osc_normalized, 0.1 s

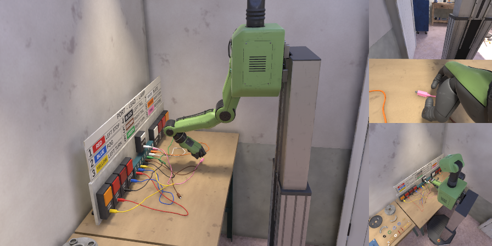R 301 -322 49, -9 -47 -88, -90 41 -14, 13, tips 17 27 106, 17 67 108, 6 43 74, -10 41 66. Base. Camera 146 1217 877, 13 -91 -39, -99 -12 -4

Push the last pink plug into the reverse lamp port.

[-0.022, 0.006, -0.033, 0.040, 0.057, 0.026, 0.72, 0.000, 0.000, 0.000, 0.000, 0.000, 0.000, 0.000, 0.000, 0.000, 0.000, 0.000, 0.000, 0.000, 0.000, 0.000]
